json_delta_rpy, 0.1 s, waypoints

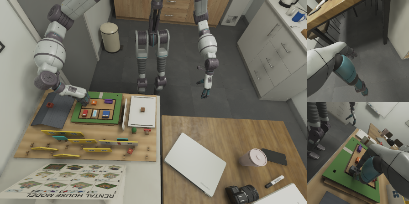R 400 -538 803, 6 5 -100, 22 97 6, 5, tips 22 39 153, 24 73 155, 8 56 79. L 304 390 620, -14 -9 -99, -99 -3 15, 119, tips 22 14 152, 30 -130 154, 6 -130 154. Base. Camera 964 -267 1661, -49 17 -85, 20 98 8

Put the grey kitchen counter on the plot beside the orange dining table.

{"right": {"position": {"x": 0.0, "y": 0.5, "z": -1.1}, "rotation": {"roll": 0.1, "pitch": -0.4, "yaw": 0.0}, "grip": 0.05, "thumb": {"thumb_x": 1.0, "thumb_y": 0.0, "thumb_z": 0.0}, "index": {"index_x": 0.1, "index_y": 0.9, "index_z": -0.1}, "middle": {"middle_x": 0.0, "middle_y": -0.8, "middle_z": 0.6}}, "left": {"position": {"x": 0.1, "y": 0.0, "z": 0.3}, "rotation": {"roll": -0.3, "pitch": -0.6, "yaw": -0.2}}, "base": {"forward": 0.2, "left": 0.3, "turn_left": 0.0}}
